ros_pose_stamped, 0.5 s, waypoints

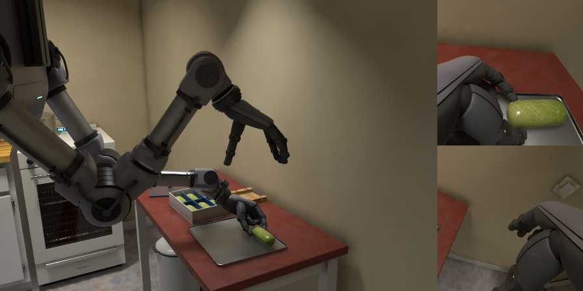R 549 -83 337, 0 -1 -100, 100 1 0, 96, tips 15 -12 123, 26 105 124, 5 106 125, -16 106 122, -40 102 103. L 634 183 24, 23 -67 -71, -91 -40 8, 22, tips 15 -20 124, 23 -70 126, 5 -43 74, -11 -40 66, -27 -37 59. Base. Camera 336 -833 553, 17 96 -23, 98 -18 -2
right_pose: {position: {x: 0.5492, y: -0.0835, z: 0.3373}, orientation: {x: 0.704, y: 0.710, z: -0.004, w: 0.006}}
right_gripper: {position: 0.0960}
right_thumb: {thumb_x: 0.0150, thumb_y: -0.0120, thumb_z: 0.1231}
right_index: {index_x: 0.0259, index_y: 0.1054, index_z: 0.1244}
right_middle: {middle_x: 0.0050, middle_y: 0.1063, middle_z: 0.1253}
right_ring: {ring_x: -0.0161, ring_y: 0.1062, ring_z: 0.1217}
right_little: {little_x: -0.0397, little_y: 0.1020, little_z: 0.1032}
left_pose: {position: {x: 0.6342, y: 0.1828, z: 0.0243}, orientation: {x: 0.782, y: -0.492, z: 0.297, w: 0.240}}
left_gripper: {position: 0.0223}
left_thumb: {thumb_x: 0.0150, thumb_y: -0.0195, thumb_z: 0.1243}
left_index: {index_x: 0.0226, index_y: -0.0702, index_z: 0.1257}
left_middle: {middle_x: 0.0050, middle_y: -0.0434, middle_z: 0.0741}
left_ring: {ring_x: -0.0113, ring_y: -0.0399, ring_z: 0.0657}
left_little: {little_x: -0.0270, little_y: -0.0374, little_z: 0.0594}
base: {forward: 0.0000, left: 0.0000, turn_left: 0.000}

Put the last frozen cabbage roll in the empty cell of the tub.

left_pose: {position: {x: 0.6337, y: 0.1830, z: 0.0247}, orientation: {x: 0.783, y: -0.492, z: 0.297, w: 0.240}}
left_gripper: {position: 0.0039}
left_thumb: {thumb_x: 0.0169, thumb_y: -0.0443, thumb_z: 0.1173}
left_index: {index_x: 0.0204, index_y: -0.0460, index_z: 0.1174}
left_middle: {middle_x: 0.0050, middle_y: -0.0435, middle_z: 0.0694}
left_ring: {ring_x: -0.0113, ring_y: -0.0399, ring_z: 0.0610}
left_little: {little_x: -0.0270, little_y: -0.0374, little_z: 0.0559}
